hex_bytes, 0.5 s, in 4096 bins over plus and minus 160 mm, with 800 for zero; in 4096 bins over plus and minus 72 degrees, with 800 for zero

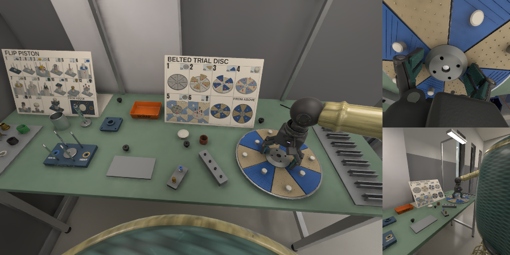R 337 575 386, -1 100 -1, 78 0 -62, 100. Base. Head 17 47. Camera 602, 0 73 69, 100 0 0

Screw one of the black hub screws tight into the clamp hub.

7FE7FD6FF8008008001C4800800800800800
